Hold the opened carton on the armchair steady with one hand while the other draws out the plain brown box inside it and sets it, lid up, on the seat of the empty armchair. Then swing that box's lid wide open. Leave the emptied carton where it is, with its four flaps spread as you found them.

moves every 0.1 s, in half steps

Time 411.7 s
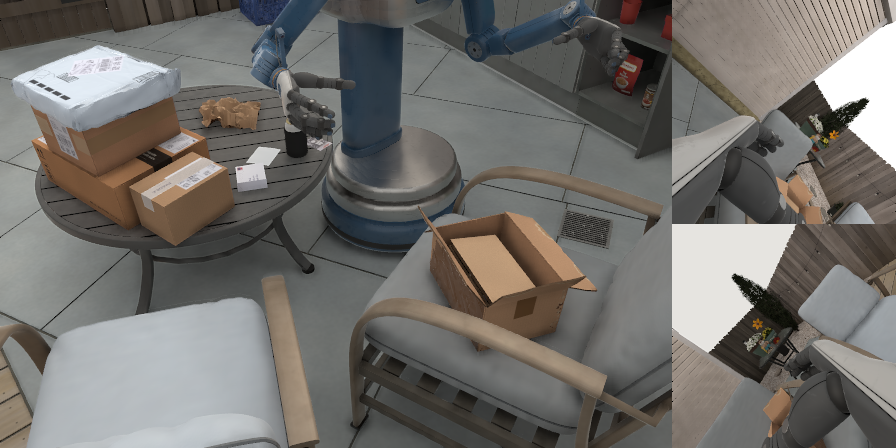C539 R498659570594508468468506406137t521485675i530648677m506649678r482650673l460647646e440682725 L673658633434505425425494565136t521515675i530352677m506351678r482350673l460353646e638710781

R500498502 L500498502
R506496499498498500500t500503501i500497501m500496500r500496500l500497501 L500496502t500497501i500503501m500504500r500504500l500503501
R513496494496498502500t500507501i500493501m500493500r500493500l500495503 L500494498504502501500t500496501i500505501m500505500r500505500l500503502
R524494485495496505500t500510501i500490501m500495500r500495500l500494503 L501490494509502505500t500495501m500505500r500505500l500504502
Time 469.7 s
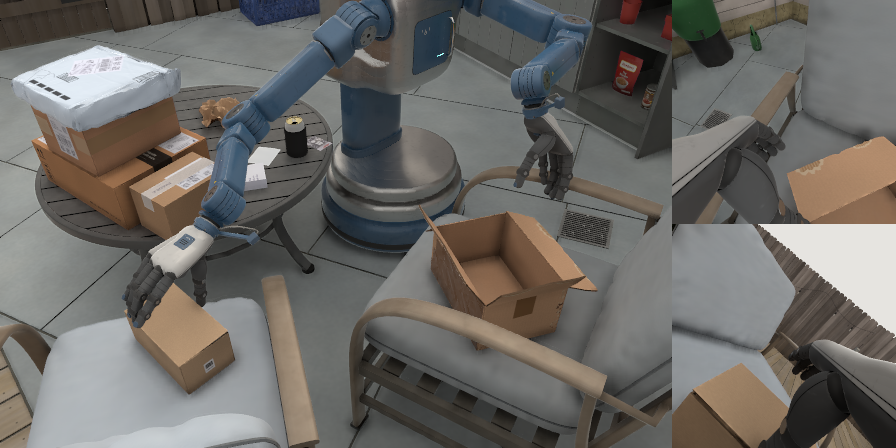C539 R396737473468589467450455426137t527479674i532673665m506654677r483650672l459651644e426703629 L629721556468582453414453478122t521505676i530362678m506362678r482361673l461362651e675666677

R496454497498500500500t499509503
R493450495496498502500t499511503
R491446493495498507500
R489440491493500509500
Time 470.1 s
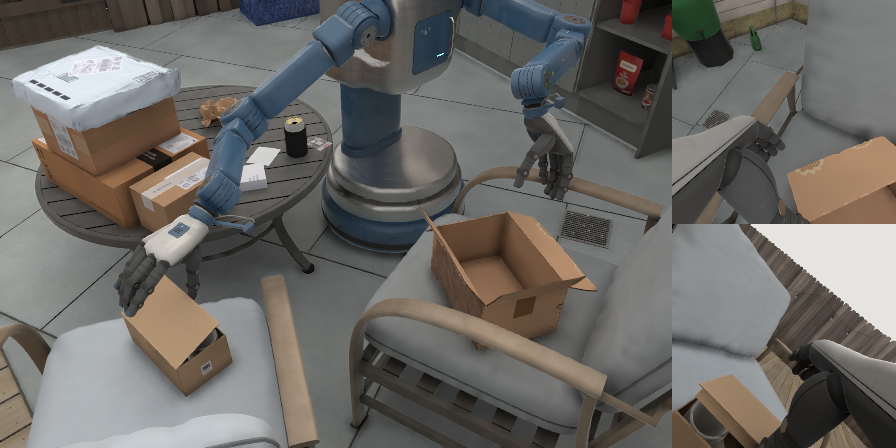C539 R395727472466588465452452426137t527487676i532673665m506654677r483650672l459651644e425700628 L629721556468582453414453478122t521505676i530362678m506362678r482361673l461362651e675666677

R486436488489500509500t501503501e498480488
R482432484487500512500t503503501e498478488
R477432481487500512500t506503501e500476484
R473436475488500514500t506504501e505476477
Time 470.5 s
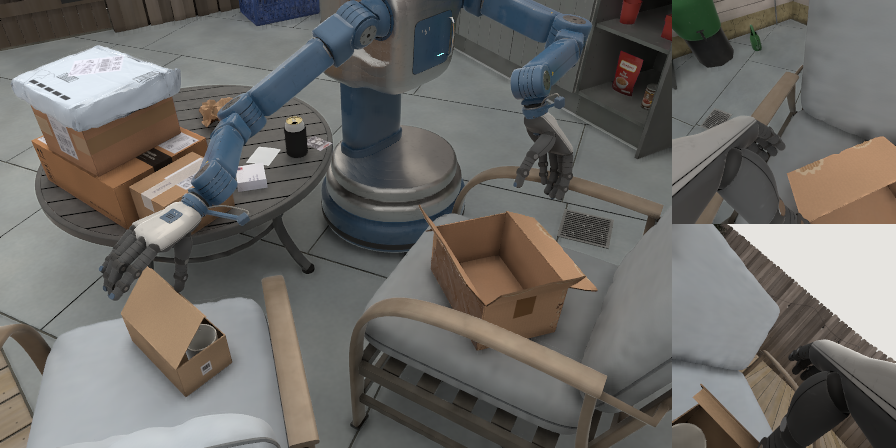C539 R390713468460582459456444430137t528485676i532673665m506654677r483650672l459651644e425696627 L629721557468582453414453478122t521505676i530362678m506362678r482361673l461362651e675666677

R468442468486500514500t506504501e507472475
R461448463484502514500
R457456459482502514500t504504501
R456466457484500514500t501503501
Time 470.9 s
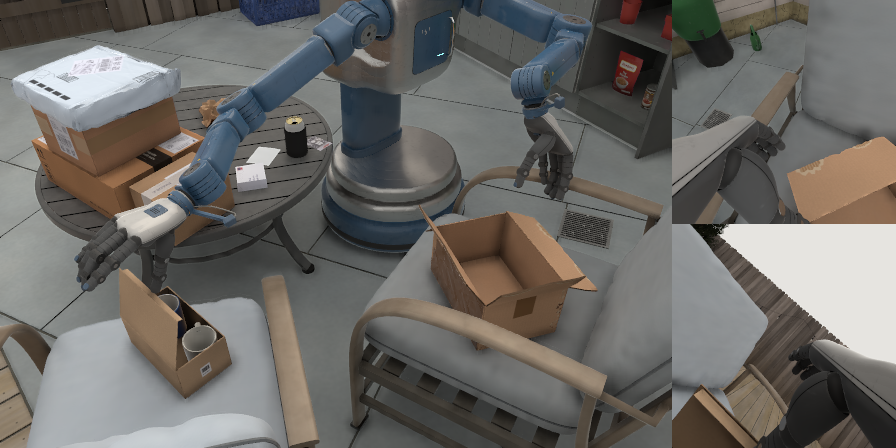C539 R382702459453574452461434436137t530488676i532673665m506654677r483650672l459651644e426689621 L629721557468582453414453478122t521505676i530362678m506362678r482361673l461362651e675666677

R461480463485500512500t500502501e518466464
R466488470485502512500t498501501e518470469
R471490475487502510500t497501500e527486470
R473492479489500509500t497501500e532500466
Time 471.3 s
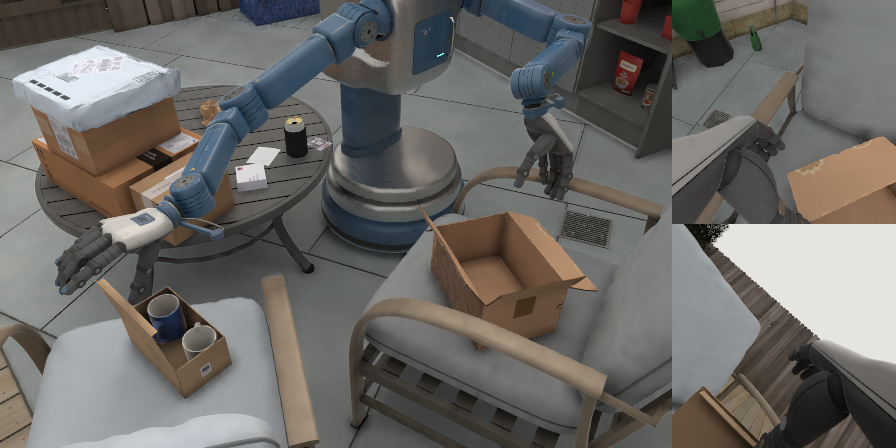C539 R375700451448567447466427441137t528490677i532673665m506654677r483650672l459651644e429683614 L629721556468582453414453478122t521505676i530362678m506362678r482361673l461362651e675666677

R478496483491500507500t498500500
R482500486493500507500
R484500486493500507500
R484500488493500507500
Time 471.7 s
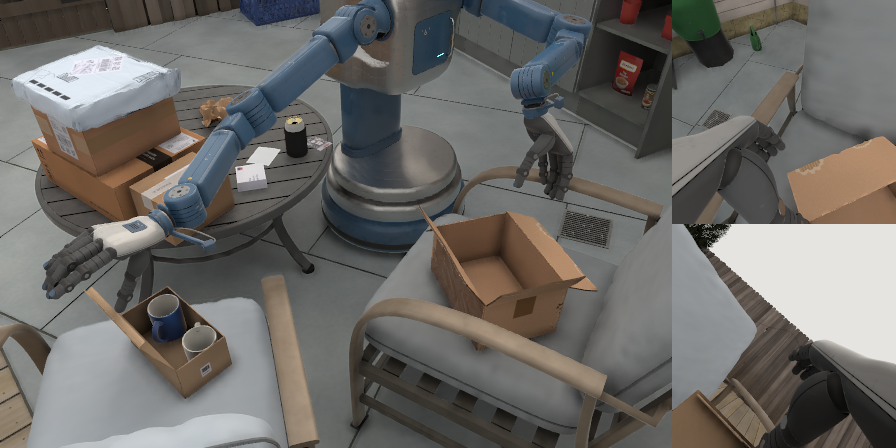C539 R370700447445562444470423444137t527489677i532673665m506654677r483650672l459651644e435683609 L629721556468582453414454478122t521505676i530362678m506362678r482361673l461362651e675666677

R484502488493500505500 L500498502
R485502490493500505500
R489502491495500505500
R498502496
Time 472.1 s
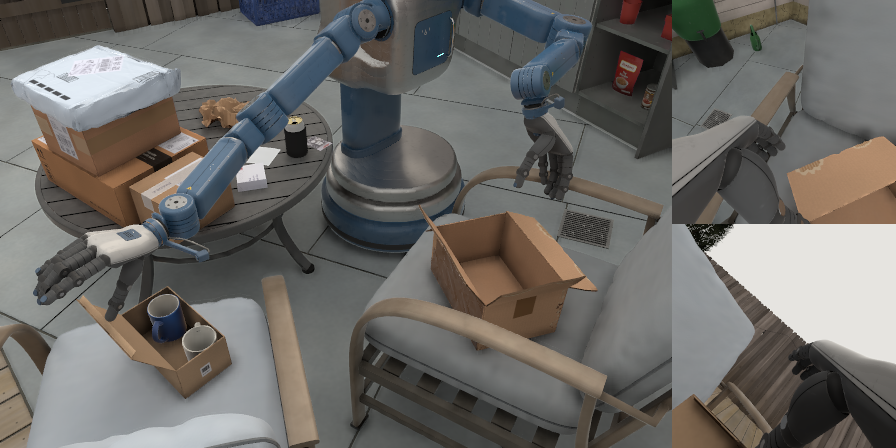C539 R366701443443558442472420447137t526489677i532673665m506654677r483650672l459651644e444684602 L629721556468582453414454478122t521505676i530362678m506362678r482361673l461362651e675666677

hold
hold
R503496510498500500500
hold
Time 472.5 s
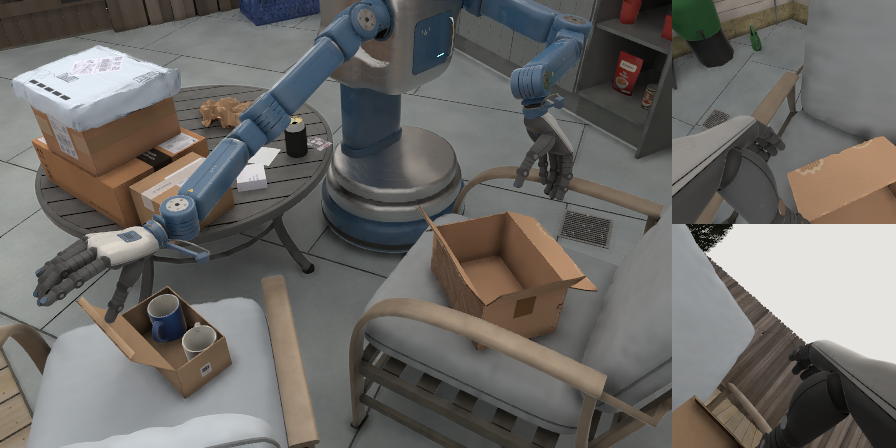C539 R366702443443558442472419448137t526489677i532673665m506654677r483650672l459651644e446684600 L629721556468582453414453478122t521505676i530362678m506362678r482361673l461362651e675666677

R503496508
hold
hold
hold
